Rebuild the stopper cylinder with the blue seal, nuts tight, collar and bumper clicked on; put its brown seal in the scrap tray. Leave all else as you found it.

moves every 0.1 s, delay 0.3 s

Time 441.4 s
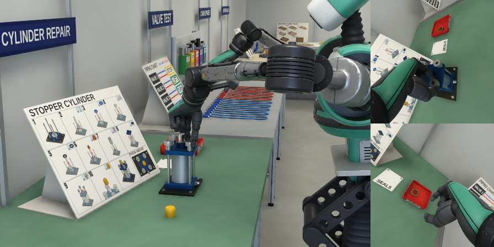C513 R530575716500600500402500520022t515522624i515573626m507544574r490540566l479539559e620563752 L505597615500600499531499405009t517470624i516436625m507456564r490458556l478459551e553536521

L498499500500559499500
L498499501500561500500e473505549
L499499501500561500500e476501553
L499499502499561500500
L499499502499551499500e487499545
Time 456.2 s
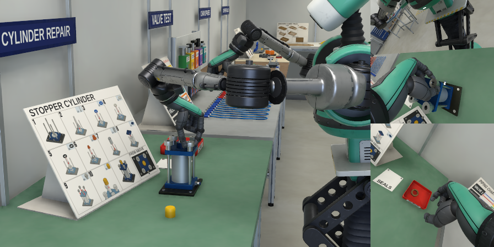C513 R530575716500600500402500520022t515522624i515573626m507544574r490540566l479539559e620563752 L505598615500600500414500449009t518470625i516436626m506455562r489457556l478459551e536547545

Lt499502500i500498500
Lt499504500i500496500m500500501r500500501
Lt497505500i499495500m500501505r500501502l500501504
Lm500502507r500502506l500501503
Lt497502500m500502508r500501504l501502506
Lm500500506r501503504l501501504
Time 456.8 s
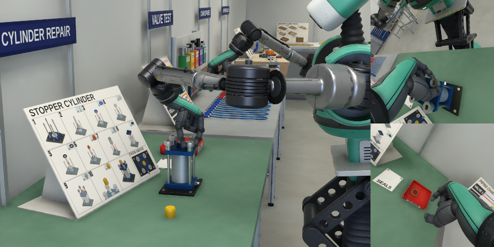C513 R530576716500600500402500520022t515522624i515573626m507544574r490540566l479539559e620563752 L505597615500600500414500450014t519473625i516433626m506455562r489457556l478459551e536547545

Lm500499504r501502504l500500503
L500499500i500501499m500500502l500500502
L500488500m500500502r500500502
L500476500r499499502l501501502
L497474500500489500500e504489493
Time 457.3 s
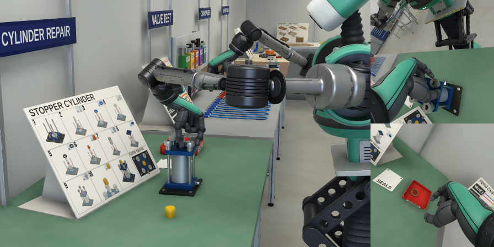C513 R530575716500600500402500520022t515522624i515573626m507544574r490540566l479539559e620563752 L505597615500600500414500450020t516478625i515428626m506457572r490461563l478461558e536547545

L493481501500475500500r500499501e507491485
L489489501500461500500e512495475
L487495502501453500500e515495471
L487499502501448500500e519494468
L486498502501447500500e519491472
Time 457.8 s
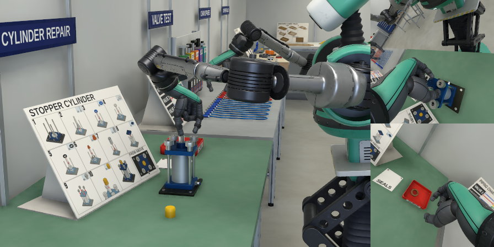C513 R530576716500600500402500520022t515522624i515573626m507544574r490540566l479539559e620563752 L504589616500600500420499440020t516478625i515429625m506457574r490460566l479461560e537543542

L486500502501447500500
L486499503501447501500
L487501503500449501500
L489501503500452501500e506481499
L491508502501464501500
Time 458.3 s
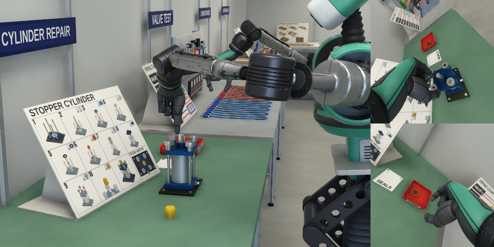C513 R530575716500600500402500520022t515522624i515573626m507544574r490540566l479539559e621562752 L496587617501600499506499400020t516478625i515429625m506457574r490460566l479461560e546539528

L494517502500481502500
L497523501
L499522500500499500500
L500516499
hold
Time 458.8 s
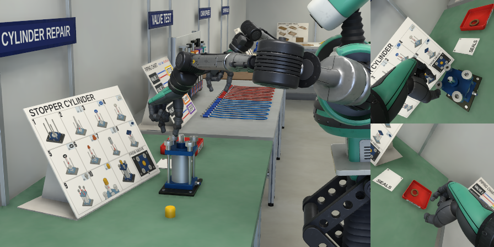C513 R530575716500600500402500520022t515522624i515573626m507544574r490540566l479539559e621563752 L491591618500600500570500429020t516478625i515429625m506457574r490460566l479461560e549534527

hold
hold
L500500500
hold
hold
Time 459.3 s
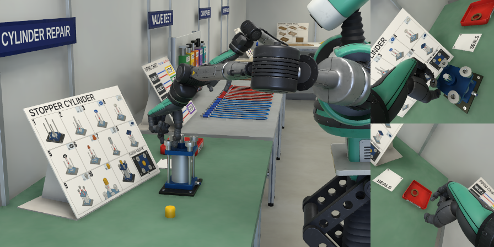C513 R530575716500600500402500520022t515522624i515573626m507544574r490540566l479539559e621563752 L490597618500600500571500429020t516478625i515429625m506457574r490460566l479461560e548536527

L500500499
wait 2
L500499500
Lt499496499i499501500
Lt499493499i500507500
Li500510501
Lt500496500i500507500
L500500500500502501500t500497501i500503500
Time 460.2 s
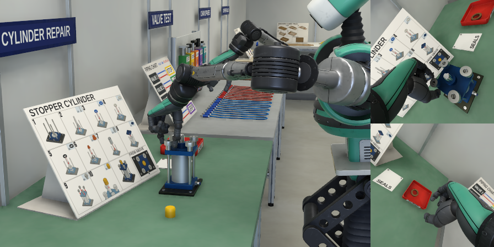C513 R530575716500600500402500520022t515522624i515573626m507544574r490540566l479539559e621563752 L490597618500600500571500429019t515477625i515429625m506457574r490460566l479461560e548536527

L500500500500507501500t501497499i501506498l500500499
L500500500500514500500t501489497i502513496m500500498r500500498l500500498
L500500500500524499500t502482494i504520493m500500497r500500497l501500497
L501500500500533500500t501481494i504520493m500500497
L501499501500538500500i504521493m500500497r500500497l501499497e492510508
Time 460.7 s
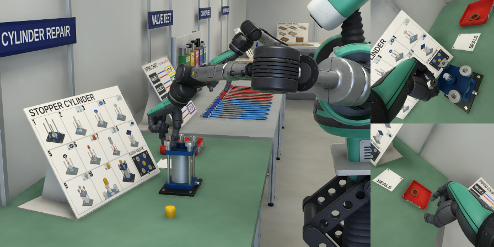C513 R530575716500600500402500520022t515522624i515573626m507544574r490540566l479539559e621563752 L490597618499600500568500426011t515472625i515436626m506457574r490460566l479461560e548537527

L502499501500537500500t499482494m500500497r500500497
L503499501500524500500t498483494m500500497l500500498
L504499501i502521492m500500497r500500497l500500498
hold
L504499500500501499500m500500497r500499497l500499498
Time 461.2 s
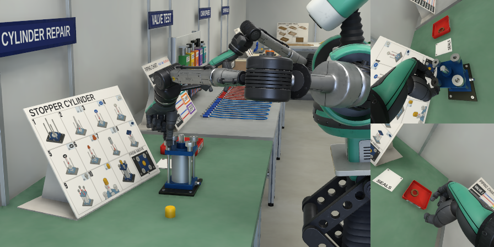C513 R530576716500600500402500520022t515522624i515573626m507544574r490540566l479539559e620563752 L489597618500600500524500403008t517470624i517437626m506457570r490460562l479461556e544542530

hold
Li504521492m500500497l500499498
L504499500499503500500m500499498r499499499
L504499500499513500500
L504499501499522500500
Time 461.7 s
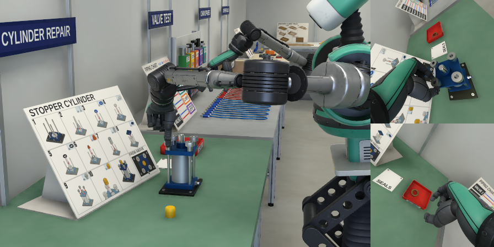C513 R530576716500600500402500520022t515522624i515573626m507544574r490540566l479539559e620563752 L489597618500600501510501400008t517470624i515437626m506457566r491459558l479460553e544543531

L504499501500517500500t497483494m500499499r500499499l500499499
hold
L503499499500502500500
hold
hold
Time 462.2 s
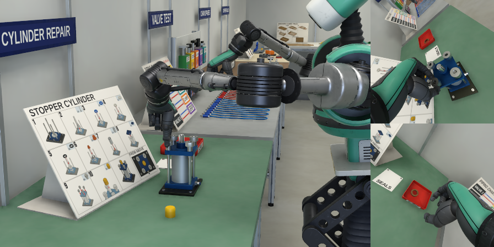C513 R530576716500600500402500520022t515522624i515573626m507544574r490540566l479539559e620563752 L489597618500600501489500401009t518471624i515437625m507455563r490458557l478459551e541545534

L501499500499512500500
L502499500499522500500
L501499500499517500500e493500514
hold
Lt494482494r500499500
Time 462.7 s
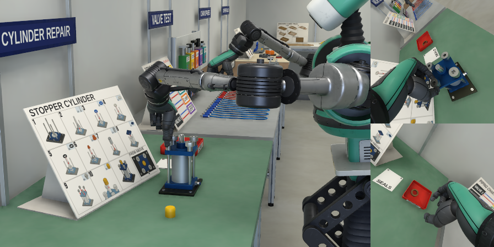C513 R530576716500600500402500520022t515522624i515573626m507544574r490540566l479539559e621563752 L490597618500600501485501401009t517470624i516437626m507455563r490458556l478458551e540546536

hold
Lt495486496i502516495
Lt499495499i501506499
Lt500501500i500499500r500501500
Lt500501500i500499500
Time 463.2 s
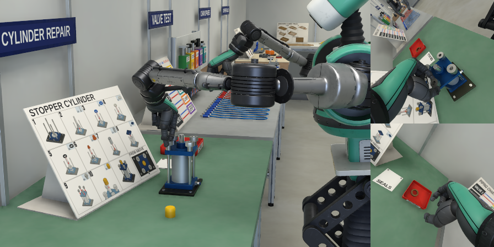C513 R530576716500600500402500520022t515522624i515573626m507544574r490540566l479539559e621563752 L490597618500600500467500406011t519471624i515436626m507455563r490457556l478458551e538546539

Lt499502500i500499500
Lt500502500i501499500
Lt499505500i500494499m500500502r500500501l500501501
Lt498505500i500493499r500501502l501503503
Lt498503500i500496499m500502507r500501506l500501504
Lt498501500i500499500m500502508r500501504l500501503
L500497500t498500500m500501508r500501503l500500506
L501486500r500500502
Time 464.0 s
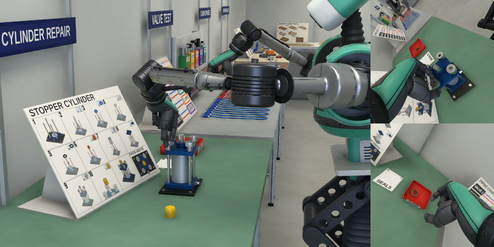C513 R530576716500600500402500520022t515522624i515573626m507544574r490540566l479539559e621563752 L490597618500600500466500406019t518477624i515430625m507455564r490458557l478460552e538546539

L503474501500498500500r500500502l501500504
L509474506500484500500m500500501r500500502
L516482510500469500500r500500502e516485475
L521491512500462500500r500500502e519478474
Re499501500 L522497513500460500500r500500502e518476480
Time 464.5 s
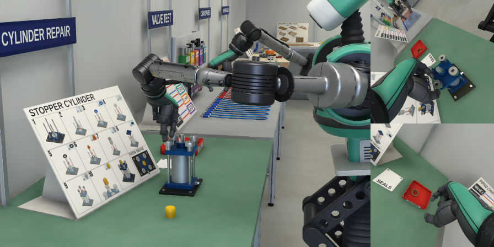C513 R530576716500600500402500520022t515522624i515573626m507544574r490540566l479539559e621563752 L490592618500600500468500405020t515478624i515429625m507457573r490459563l478461559e539544539

L522499513501460500500e516475487
L521502513501461500500
L519499513501462500500
L517507511501469500500
L511515507501481500500
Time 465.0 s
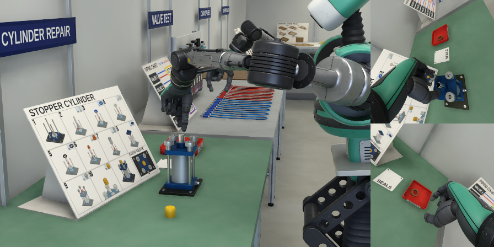C513 R531576716500600500402500520022t515522624i515573626m507544574r490540566l479539559e620563752 L501588624500600499532499405020t515478624i515429625m507457574r490460566l479461560e547533529

L505522503500491500500
L501523500
L500517500
L500508500
hold
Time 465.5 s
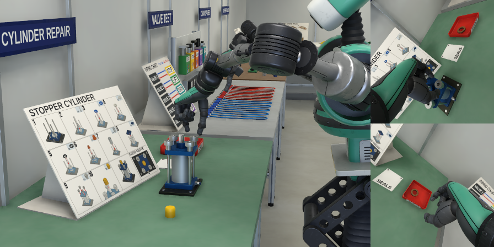C513 R530575716500600500402500520022t515522624i515573626m507544574r490540566l479539559e620563752 L508593629500600500571500429020t515478624i515429625m507457574r490460566l479461560e548527532

hold
hold
Lt500499500i500502500
Lt500493500i500507500
Lt500494500
